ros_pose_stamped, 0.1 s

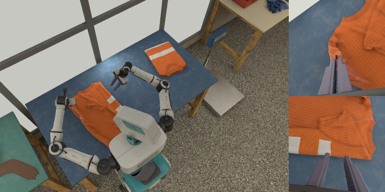R 587 -151 146, 18 44 -88, 98 2 21, 36. L 637 212 166, 37 -12 -92, -45 -89 -6, 4. Base. Camera -298 249 1684, 38 -31 -87, -60 -80 3
right_pose: {position: {x: 0.5873, y: -0.1508, z: 0.1458}, orientation: {x: -0.662, y: -0.707, z: -0.231, w: 0.088}}
right_gripper: {position: 0.0360}
left_pose: {position: {x: 0.6375, y: 0.2117, z: 0.1661}, orientation: {x: 0.953, y: -0.232, z: 0.196, w: 0.015}}
left_gripper: {position: 0.0044}
base: {forward: 0.0000, left: 0.0000, turn_left: 0.000}

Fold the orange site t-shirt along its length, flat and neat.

right_pose: {position: {x: 0.5874, y: -0.1508, z: 0.1458}, orientation: {x: -0.662, y: -0.707, z: -0.231, w: 0.088}}
left_pose: {position: {x: 0.6377, y: 0.1865, z: 0.1776}, orientation: {x: 0.943, y: -0.263, z: 0.202, w: 0.022}}
left_gripper: {position: 0.0061}
